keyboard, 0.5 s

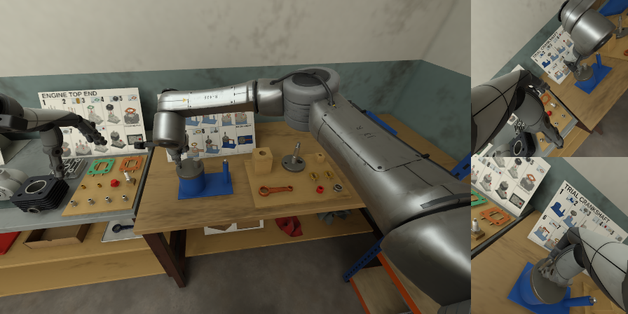R -202 481 525, -3 100 4, -14 -4 99, 3, tips 16 36 134, 17 60 136, 7 49 68, -11 46 60. L -359 307 348, 0 100 0, -15 0 -99, 104, tips 9 10 133, 25 -112 135, 6 -113 135, -11 -113 131. Base. Camera 631, 0 66 75, 100 0 0

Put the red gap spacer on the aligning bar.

R> z14 thumb -1 -9 0 index -1 13 -1 middle 0 -3 5 ring 0 -2 7
